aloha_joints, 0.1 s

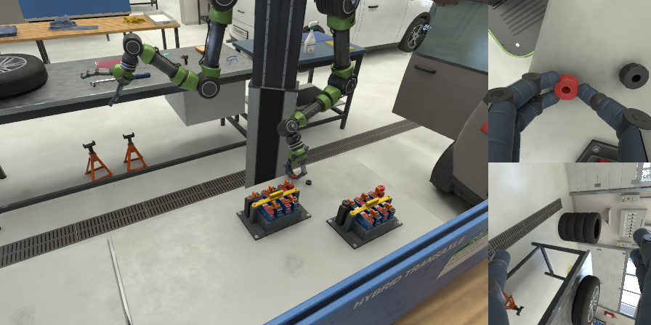R joints 61 5 126 0 -109 -1, 337 -672 389, 44 -76 -47, 24 -41 88, 126, tips 0 -75 146, 12 74 147, -12 74 147. L joints -42 -28 101 -40 -83 -72, 248 163 25, 0 0 -100, 54 84 0, 17, tips 0 16 145, 12 -19 146, -12 -18 146. Torso joints 841. Base. Camera 1377 127 911, -79 -14 -60, -20 98 3
[-0.740, -0.488, 1.762, -0.695, -1.452, -1.249, 0.14, 0.000, 0.016, 0.145, 0.012, -0.019, 0.146, -0.012, -0.018, 0.146, 1.056, 0.086, 2.193, 0.000, -1.897, -0.010, 1.00, 0.000, -0.075, 0.146, 0.012, 0.074, 0.147, -0.012, 0.074, 0.147, 0.841, 0.000, 0.000, 0.000]

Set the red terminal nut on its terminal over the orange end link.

[-0.649, -0.469, 1.862, -0.700, -1.446, -1.455, 0.02, 0.000, 0.009, 0.143, 0.012, -0.012, 0.144, -0.012, -0.011, 0.144, 1.056, 0.087, 2.192, 0.000, -1.897, -0.010, 1.00, 0.000, -0.075, 0.146, 0.012, 0.074, 0.147, -0.012, 0.074, 0.147, 0.841, 0.000, 0.000, 0.000]
